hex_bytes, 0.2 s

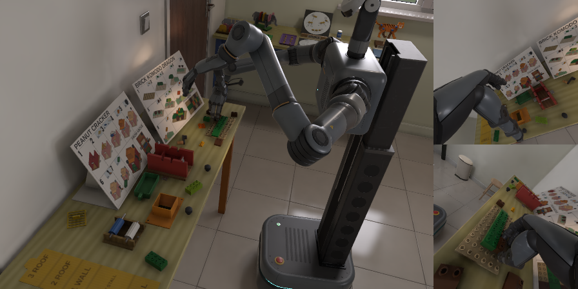R 69 947 1538, -3 100 -5, -34 -6 -94, 24, tips 16 27 123, 25 69 125, 6 67 124, -13 42 57. L 4 554 1046, 0 100 0, 99 0 -12, 96, tips 17 13 122, 29 -106 123, 6 -107 125, -18 -107 121. Camera 977, 4 59 81, 100 -7 0

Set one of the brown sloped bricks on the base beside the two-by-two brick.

7E17F17FF7FF7FA827E658008008008008008008008008007FE8117FA801800800800800800000800800800800800800800800800800800800
